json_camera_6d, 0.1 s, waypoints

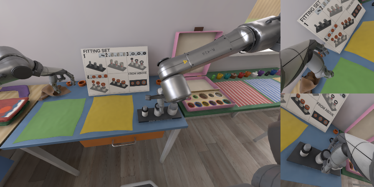R 100 67 546, 0 74 67, 4 -67 74, 26, tips 15 21 123, 17 78 123, 7 47 75, -11 44 66. L -420 -37 587, 0 74 67, -38 62 -69, 67, tips 12 -10 134, 26 -93 136, 7 -93 135, -11 -44 71. Base. Head -8 42. Camera 1250, 0 -74 -67
{"right": {"position": [0.100, 0.067, 0.546], "rotation": [-0.999, -0.030, 0.028, 0.040, -0.669, 0.742], "gripper": 0.026, "thumb": [0.015, 0.021, 0.123], "index": [0.017, 0.078, 0.123], "middle": [0.007, 0.047, 0.075], "ring": [-0.011, 0.044, 0.066]}, "left": {"position": [-0.420, -0.037, 0.587], "rotation": [0.927, 0.251, -0.280, -0.376, 0.622, -0.687], "gripper": 0.067, "thumb": [0.012, -0.010, 0.134], "index": [0.026, -0.093, 0.136], "middle": [0.007, -0.093, 0.135], "ring": [-0.011, -0.044, 0.071]}, "base": [0.000, 0.000, 0.000], "head": [-0.139, 0.731]}

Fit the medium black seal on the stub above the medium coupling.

{"right": {"position": [0.100, 0.066, 0.546], "rotation": [-0.999, -0.030, 0.028, 0.041, -0.669, 0.742], "gripper": 0.010, "thumb": [0.016, 0.027, 0.122], "index": [0.018, 0.073, 0.122], "middle": [0.007, 0.047, 0.077], "ring": [-0.011, 0.044, 0.068]}, "left": {"position": [-0.420, -0.037, 0.587], "rotation": [0.925, 0.252, -0.282, -0.379, 0.619, -0.688], "gripper": 0.067, "thumb": [0.011, -0.009, 0.134], "index": [0.026, -0.093, 0.136], "middle": [0.007, -0.093, 0.135], "ring": [-0.011, -0.044, 0.070]}, "base": [0.000, 0.000, 0.001], "head": [-0.136, 0.730]}
